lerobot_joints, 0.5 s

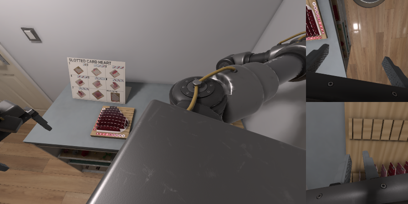R joints 78 136 -117 115 -54 -6 -149, -13 -628 139, 0 0 -100, 57 -82 0, 24. L joints 135 -12 -122 95 -44 40 -159, 453 -56 394, 0 0 -100, 0 100 0, 110. Torso joints 858. Base. Head -66 49. Camera 82 -71 731, 27 -60 -75, -91 -41 0
{"right_j1.pos": 77.9, "right_j2.pos": 136.0, "right_j3.pos": -116.7, "right_j4.pos": 115.4, "right_j5.pos": -54.4, "right_j6.pos": -6.0, "right_j7.pos": -149.3, "right_grip.pos": 22, "left_j1.pos": 134.7, "left_j2.pos": -11.5, "left_j3.pos": -121.8, "left_j4.pos": 95.0, "left_j5.pos": -43.8, "left_j6.pos": 40.2, "left_j7.pos": -159.2, "left_grip.pos": 100, "t1.pos": 858.2, "forward.pos": 0.0, "left.pos": 0.0, "turn_left.pos": 0.0, "pan.pos": -65.5, "tilt.pos": 49.0}

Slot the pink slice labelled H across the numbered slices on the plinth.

{"right_j1.pos": 67.7, "right_j2.pos": 136.5, "right_j3.pos": -127.5, "right_j4.pos": 96.2, "right_j5.pos": -35.9, "right_j6.pos": 10.8, "right_j7.pos": -150.6, "right_grip.pos": 22, "left_j1.pos": 134.8, "left_j2.pos": -11.4, "left_j3.pos": -121.8, "left_j4.pos": 95.1, "left_j5.pos": -43.8, "left_j6.pos": 40.2, "left_j7.pos": -159.2, "left_grip.pos": 100, "t1.pos": 858.0, "forward.pos": 0.0, "left.pos": -0.1, "turn_left.pos": 0.0, "pan.pos": -65.5, "tilt.pos": 49.0}
